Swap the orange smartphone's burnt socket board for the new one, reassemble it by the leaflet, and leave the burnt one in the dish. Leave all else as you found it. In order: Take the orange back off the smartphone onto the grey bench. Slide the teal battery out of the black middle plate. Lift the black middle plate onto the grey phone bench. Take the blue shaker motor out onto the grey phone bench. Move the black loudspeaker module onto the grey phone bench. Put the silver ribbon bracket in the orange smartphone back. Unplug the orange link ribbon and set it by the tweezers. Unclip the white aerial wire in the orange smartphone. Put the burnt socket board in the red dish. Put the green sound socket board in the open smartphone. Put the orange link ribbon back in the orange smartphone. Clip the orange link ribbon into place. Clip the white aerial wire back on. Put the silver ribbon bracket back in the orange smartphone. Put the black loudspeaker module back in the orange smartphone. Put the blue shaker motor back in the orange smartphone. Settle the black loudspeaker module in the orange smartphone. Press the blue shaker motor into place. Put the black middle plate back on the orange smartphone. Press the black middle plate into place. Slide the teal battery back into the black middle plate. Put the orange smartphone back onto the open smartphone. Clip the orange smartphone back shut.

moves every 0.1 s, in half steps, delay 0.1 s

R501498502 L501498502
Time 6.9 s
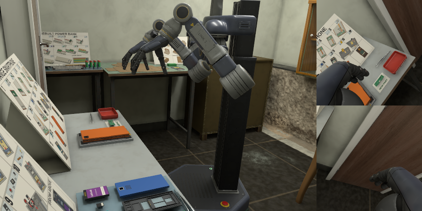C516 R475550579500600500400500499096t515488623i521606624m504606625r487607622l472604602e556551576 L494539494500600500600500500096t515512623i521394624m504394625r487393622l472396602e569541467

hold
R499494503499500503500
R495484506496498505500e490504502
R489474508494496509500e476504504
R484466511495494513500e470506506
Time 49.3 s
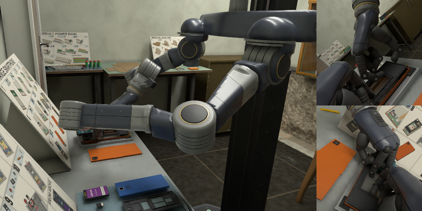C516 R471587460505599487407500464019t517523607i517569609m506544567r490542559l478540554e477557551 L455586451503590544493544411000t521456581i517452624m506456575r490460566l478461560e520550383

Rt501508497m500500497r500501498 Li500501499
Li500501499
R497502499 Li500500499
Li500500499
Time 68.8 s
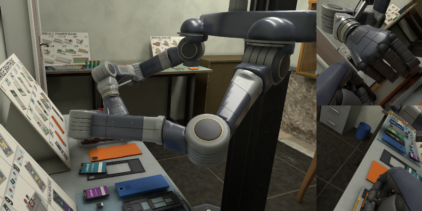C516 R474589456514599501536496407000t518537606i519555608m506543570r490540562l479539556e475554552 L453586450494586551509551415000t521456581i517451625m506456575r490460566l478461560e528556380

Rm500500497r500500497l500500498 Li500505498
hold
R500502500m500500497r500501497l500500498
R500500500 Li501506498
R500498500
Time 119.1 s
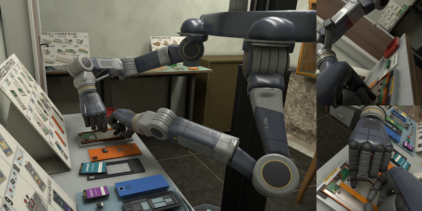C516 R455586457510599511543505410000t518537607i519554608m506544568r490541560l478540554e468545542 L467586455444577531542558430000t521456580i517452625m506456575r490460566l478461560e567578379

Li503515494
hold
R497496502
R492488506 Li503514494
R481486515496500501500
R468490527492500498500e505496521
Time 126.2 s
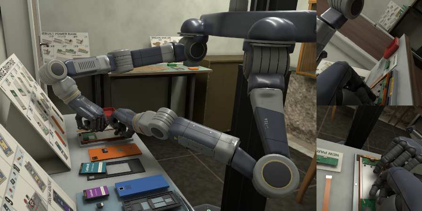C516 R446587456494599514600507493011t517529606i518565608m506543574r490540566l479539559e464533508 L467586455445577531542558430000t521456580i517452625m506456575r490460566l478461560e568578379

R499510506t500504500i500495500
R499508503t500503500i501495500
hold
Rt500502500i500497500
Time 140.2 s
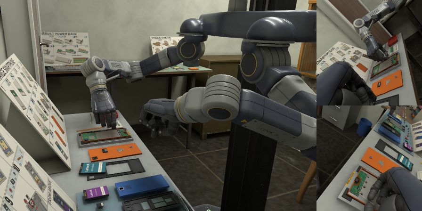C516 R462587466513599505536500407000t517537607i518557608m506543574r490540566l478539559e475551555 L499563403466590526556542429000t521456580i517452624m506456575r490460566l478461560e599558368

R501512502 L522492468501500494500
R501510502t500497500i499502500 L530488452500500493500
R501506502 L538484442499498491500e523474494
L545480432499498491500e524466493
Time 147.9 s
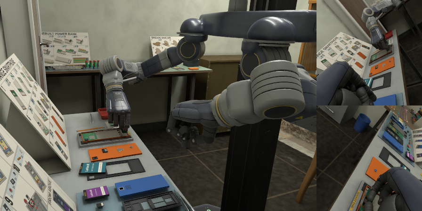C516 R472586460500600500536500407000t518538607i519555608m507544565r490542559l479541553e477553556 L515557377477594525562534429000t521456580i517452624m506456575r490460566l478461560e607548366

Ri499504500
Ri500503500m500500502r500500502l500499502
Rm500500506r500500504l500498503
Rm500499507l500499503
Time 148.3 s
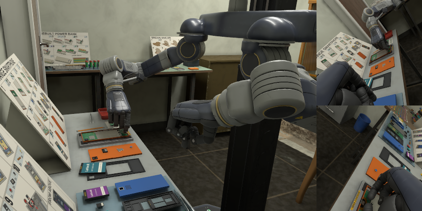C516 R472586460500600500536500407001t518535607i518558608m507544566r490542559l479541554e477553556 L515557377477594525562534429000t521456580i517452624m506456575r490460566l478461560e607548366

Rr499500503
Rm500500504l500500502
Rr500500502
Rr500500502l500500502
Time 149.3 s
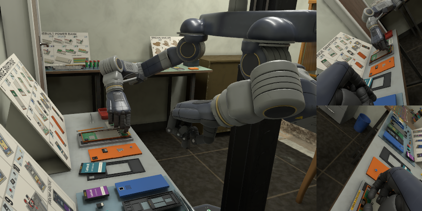C516 R472587460500600500536500407002t518535607i519559608m507544574r490541565l479539559e477554556 L515557377477594525562534429000t521456580i517452624m506456575r490460566l478461560e607548366

R499510503
hold
hold
Rt500504500i500496500
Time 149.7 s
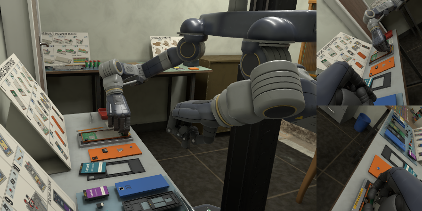C516 R472589460500600500536500407001t518535607i519559608m507544574r490540566l479539559e478555556 L515557377477594525562534429000t521456580i517452624m506456575r490460566l478461560e607548366

Ri500495500
hold
Rt500498500i501495500
Rt500499499i500499499
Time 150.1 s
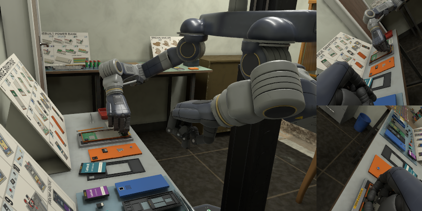C516 R472589460500600500536500407000t518538607i519555608m507544574r490540566l479539559e478555556 L515557377477594525562534429000t521456580i517452624m506456575r490460566l478461560e607548366

Rt500502498i500497498m500500497r500500497l500500498
Rt500504497i500499498
Rt500505498i500497499m500500497r500500497l501500497
Rm500500497r500500497
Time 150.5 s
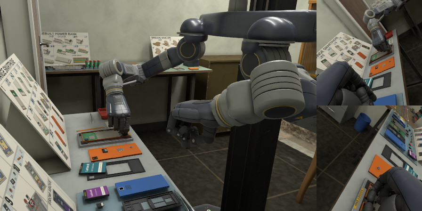C516 R472589460500600500536500407000t518537606i519554607m507544572r490540564l479539558e478555556 L515557377477594525562534429000t521456580i517452624m506456575r490460566l478461560e607548366

Rm500500497r500500497l501501498
R501498502t501504498m500500497r500500497l500500498
Rm500500497r500500497l500500498
R501498502
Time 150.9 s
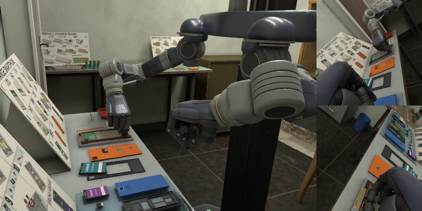C516 R472589460500600500536500407000t517537606i519554608m507544569r490540561l479540555e478555556 L515557377477594525562534429000t521456580i517452624m506456575r490460566l478461560e607548366

R501496502m500500497r500501498l500501498
R500492500e496494501
R500490500e494490502
R501490502
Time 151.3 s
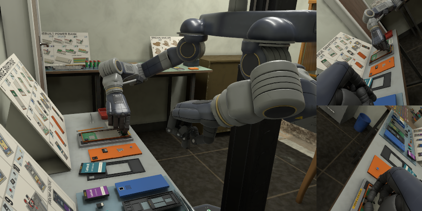C516 R472588460500600500536500407000t518537606i519554608m507544565r490541558l478541553e477554556 L515557377477594525562534429000t521456580i517452624m506456575r490460566l478461560e607548366

R502490503i501496498r500501499l500501499
R501488502
hold
hold
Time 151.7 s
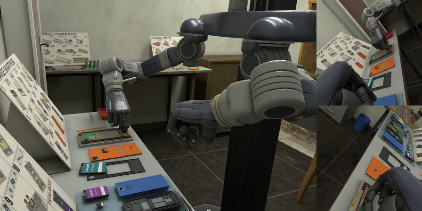C516 R472586460500600500536500407000t518537606i519554608m507544565r490541558l478542552e477553556 L515557377477594525562534429000t521456580i517452624m506456575r490460566l478461560e607548366

hold
R499488506
R498476511
R491476528499500498500
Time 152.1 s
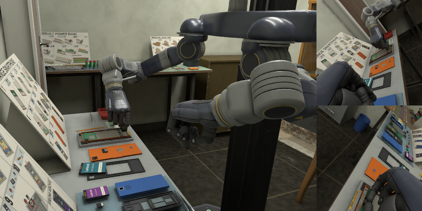C516 R472585461500600500536500407000t518537606i519554608m507544565r490541557l478542552e476552556 L515557377477594525562534429000t521456580i517452624m506456575r490460566l478461560e607548366

R481482547499498498500
R470490565e523498540
R464498578499498498500e530498547
R462500585499496498500e532498546
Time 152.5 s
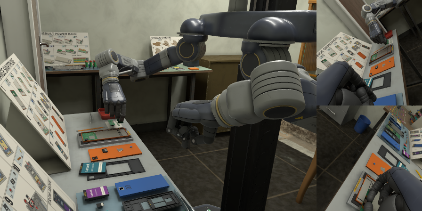C516 R467581470500600500537500407000t518537606i519554608m507544565r490541557l478542552e480552563 L515557377477594525562534429000t521456580i517452624m506456575r490460566l478461560e607548366

R461500588499496498500e531498542
R460498589499496498500e531496537
R461498591e526494531
R461500591501498497500e521490527
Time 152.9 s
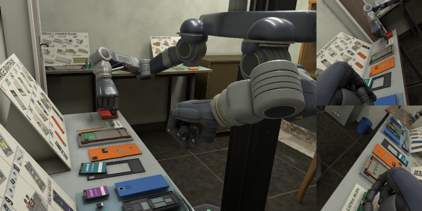C516 R457581491502600498539497408000t518537606i519554608m507544565r490541557l478542552e487551572 L515557377477594525562534429000t521456580i517452624m506456575r490460566l478461560e607548366

R460502586501496497500e516492520
R467506572e512494514
R476512553500498500500e510496510
R487516531
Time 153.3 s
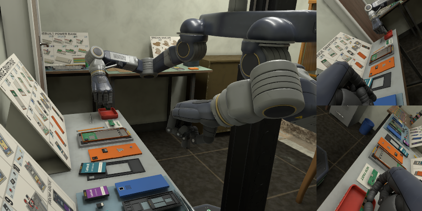C516 R449582509503600497541496409000t518537606i519554608m507544565r490541557l478542552e492550577 L515557377477594525562534429000t521456580i517452624m506456575r490460566l478461560e607548366

R496520512
R499514503
hold
hold
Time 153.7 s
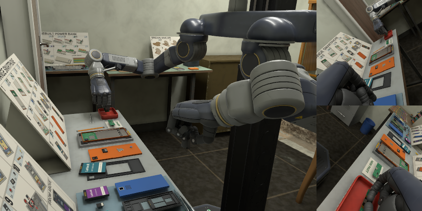C516 R448585511503600497541496409000t518537606i519554608m507544565r490541557l478542552e493551578 L515557377477594525562534429000t521456580i517452624m506456575r490460566l478461560e607548366

R503498501
R503500501
R505510504
R508518504500502500500
R508520504
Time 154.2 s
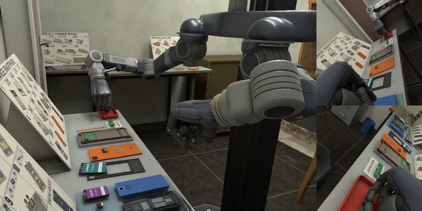C516 R449587512503600498541497409000t518537606i519554608m507544565r490541557l478542552e493551578 L515557377477594525562534429000t521456580i517452624m506456575r490460566l478461560e607548366

R505518504500502500500
R504514502
R501510502
R501504502
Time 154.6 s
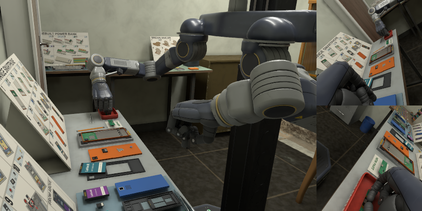C516 R449591512503600498540497408000t518537606i519554608m507544565r490541557l478542552e495554578 L515557377477594525562534429000t521456580i517452624m506456575r490460566l478461560e607548366

hold
hold
Rt500502499i500498499
Rt500499500i500499500
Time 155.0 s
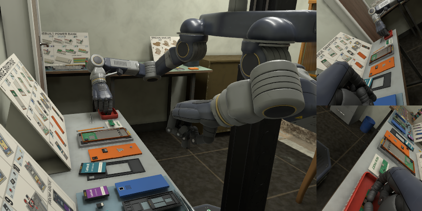C516 R449591512503600498540497408000t518537606i519554608m507544565r490541557l478542552e495554578 L515557377477594525562534429000t521456580i517452624m506456575r490460566l478461560e607548366

Rt500498500i500502500
Rt500497500i500503500
Rt500498500i500505500m500500502r500500502l500499501
Rt500499500i499504500m500499505r500500503
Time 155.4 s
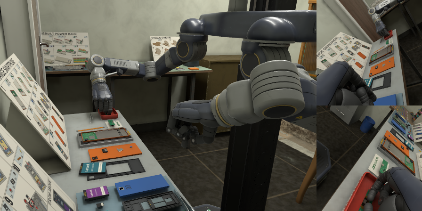C516 R449591512503600498540497408000t518535606i519556608m507544565r490541557l478542552e495554578 L515557377477594525562534429000t521456580i517452624m506456575r490460566l478461560e607548366

Rt500501500m499500506r500499503l501497503
Rt500501500m499500506l500499503
Rm500500505r500500502
R501496502m500500502r500500502l500500502
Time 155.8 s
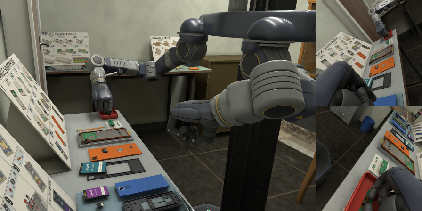C516 R449591512503600498540497408001t518535606i518559608m506544571r490541561l479539555e495554578 L515557377477594525562534429000t521456580i517452624m506456575r490460566l478461560e607548366

R503492501m500500502
R503488501r500500502l501500502
R501482502r500500502
R500474500l500500502e491484504
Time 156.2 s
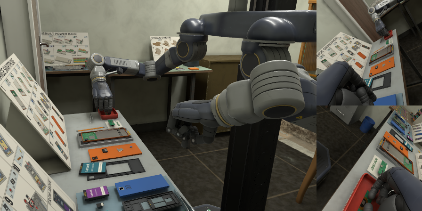C516 R449590512503600498540497408001t518535606i518559608m506543574r490541563l478539557e495554578 L515557377477594525562534429000t521456580i517452624m506456575r490460566l478461560e607548366

R504474495r500500502l500500502e491482504
R506482488
R509490474r500500502
R514494456501502502500
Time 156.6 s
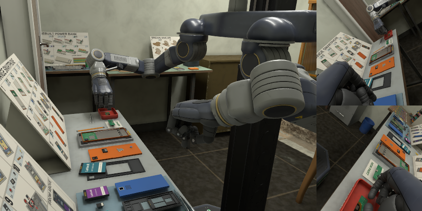C516 R450585510503600498540497408001t518535606i518559608m506543574r490541565l478539559e494551579 L515557377477594525562534429000t521456580i517452624m506456575r490460566l478461560e607548366

R518496439502502503500
R525498424502502503500
R524500422e472500473
R523502431501502504500e473496475
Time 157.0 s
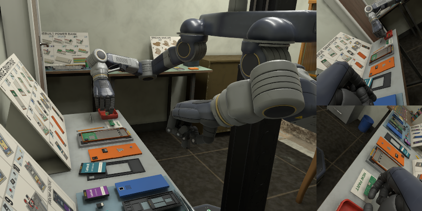C516 R453584498502600499539499408001t518535606i518559608m506543574r490541566l478539559e490552574 L515557377477594525562534429000t521456580i517452624m506456575r490460566l478461560e607548366

R518506449
R512510468
R505510487
hold
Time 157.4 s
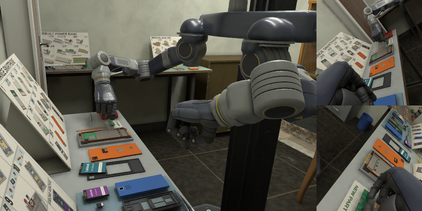C516 R457586485500600500538500408001t518535606i518559608m506543574r490541566l478539559e486553570 L515557377477594525562534429000t521456580i517452624m506456575r490460566l478461560e607548366

R503500501
hold
hold
R504506502500502500500
R505514504502504499500
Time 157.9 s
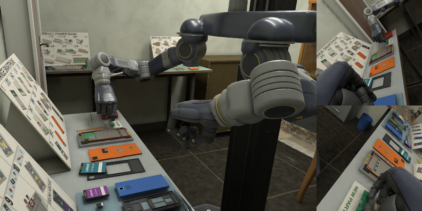C516 R457586485500600500538500408001t518535606i518559608m506543574r490541566l478539559e486553570 L515557377477594525562534429000t521456580i517452624m506456575r490460566l478461560e607548366

R505514504500504500500
R504510502
R501508502
R501506502
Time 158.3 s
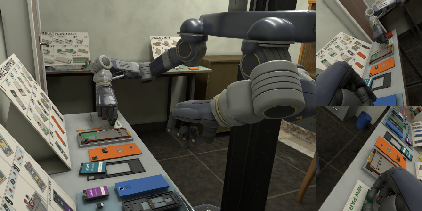C516 R458589485500600500536500407001t518535606i518559608m506543574r490541566l478539559e488555570 L515557377477594525562534429000t521456580i517452624m506456575r490460566l478461560e607548366

R501504502
hold
hold
hold
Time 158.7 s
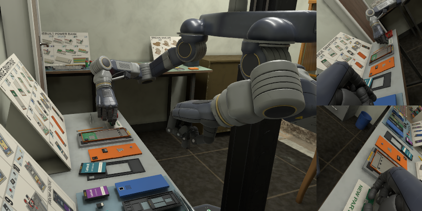C516 R458590485500600500536500407001t518535606i518559608m506543574r490541566l478539559e488556570 L515557377477594525562534429000t521456580i517452624m506456575r490460566l478461560e607548366

Rt500504500i501495500
hold
Rt500501500
Rt500497500
Rt500500499i500498499m500500499r500500499
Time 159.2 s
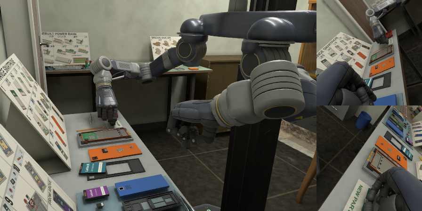C516 R458590485500600500536500407000t518538607i519555608m506543574r490541566l478539559e488556570 L515557377477594525562534429000t521456580i517452624m506456575r490460566l478461560e607548366

Rt500502498m500500497r500500497l500500498
R501498502i500498499
R501496502m500500497r500500497l501500497
R501494502m500500497r500500497
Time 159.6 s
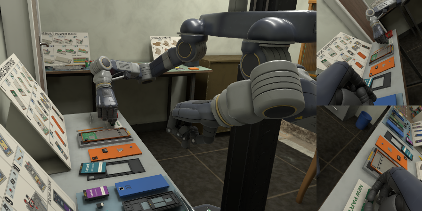C516 R458590485500600500536500407000t518537606i519554607m506543572r490541564l478539558e488555570 L515557377477594525562534429000t521456580i517452624m506456575r490460566l478461560e607548366

R501492502m500500497l501501498
R501490502m500500497r500500497l500500498
R503488501
R503490501m500501498r499501498l500501498
